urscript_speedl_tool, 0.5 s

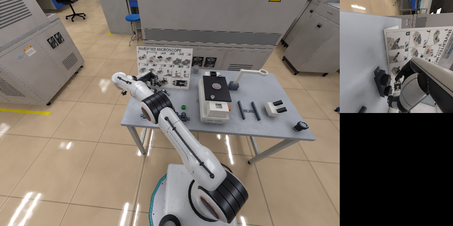R -87 651 719, 82 57 -6, 8 0 100, 35, tips 21 28 176, 22 105 178, 8 62 105, -14 57 94, -31 55 85. Base. Camera 1434, 0 80 60, 100 0 0

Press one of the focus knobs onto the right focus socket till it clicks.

speedl(in_tool([-0.002, 0.001, 0.003, 0.00, 0.00, 0.00]), a=5)
rq_move(191)
set_thumb([0.000, 0.000, 0.000])
set_index([0.000, 0.000, 0.000])
set_middle([0.000, 0.000, 0.000])
set_ring([0.000, 0.000, 0.000])
set_little([0.000, 0.000, 0.000])
set_base([0.000, 0.000, 0.000])
